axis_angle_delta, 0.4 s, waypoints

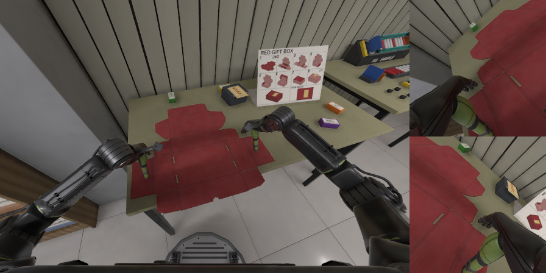R 541 -207 807, -7 -2 -100, 96 28 -8, 96, tips 15 -12 123, 21 106 124, 4 106 125, -13 107 122, -28 104 102. L 412 237 807, -8 -4 -100, -96 -26 9, 96, tips 15 12 123, 21 -106 124, 4 -106 125, -13 -107 122, -28 -104 102. Base. Head 0 49. Camera 100 0 1333, 66 0 -75, 0 -100 0

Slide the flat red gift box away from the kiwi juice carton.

right position: -0.2 0.1 -0.9; rotation: -0.02 0.63 0.78 0.7; thumb: 0.0 0.0 0.0; index: 0.0 0.0 0.0; middle: 0.0 0.0 0.0; ring: 0.0 0.0 0.0; little: 0.0 0.0 0.0
left position: -0.1 0.1 -1.0; rotation: 0.99 -0.14 0.08 0.6
head: 0.1 0.0
